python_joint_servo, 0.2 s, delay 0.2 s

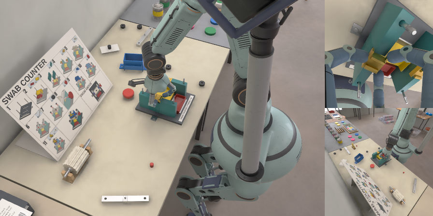R joints -12 5 137 -23 32 121, 284 21 87, 0 -17 -99, 1 -98 17, 32, tips 0 -26 132, 20 11 132, -21 11 132. Torso joints 208. Base. Camera -32 784 1013, 23 -60 -77, -92 -39 2
arm.servo_j([-0.208, 0.088, 2.397, -0.396, 0.556, 2.107])
arm.gripper.move(0.032)
arm.move_thumb(0.000, -0.026, 0.132)
arm.move_index(0.020, 0.011, 0.132)
arm.move_middle(-0.021, 0.011, 0.132)
torso.move(0.208)
base.move(0.000, 0.000, 0.000)

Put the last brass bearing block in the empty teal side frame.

arm.servo_j([-0.135, 0.093, 2.398, -0.224, 0.514, 1.883])
arm.gripper.move(0.017)
arm.move_thumb(0.000, -0.019, 0.129)
arm.move_index(0.016, 0.006, 0.129)
arm.move_middle(-0.015, 0.006, 0.128)
